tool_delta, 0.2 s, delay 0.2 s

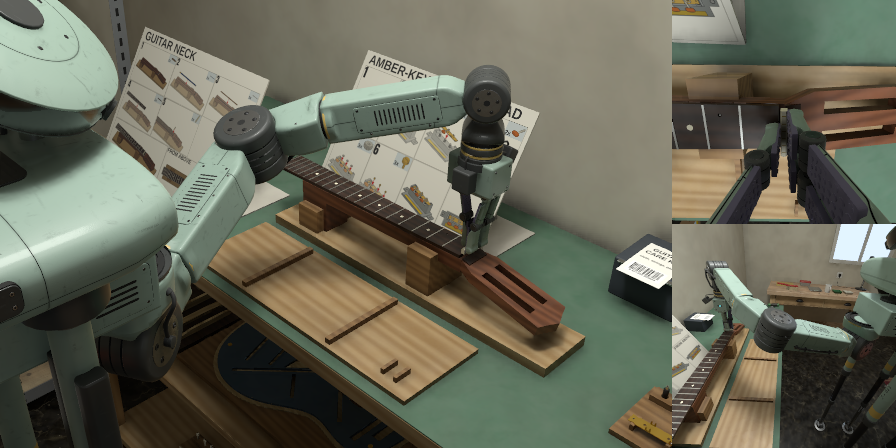R 221 722 1142, 0 100 0, 70 0 -72, 5. Base. Camera 1718, 0 52 85, 100 0 0

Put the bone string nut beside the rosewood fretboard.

R500498507500500500495 B500500500
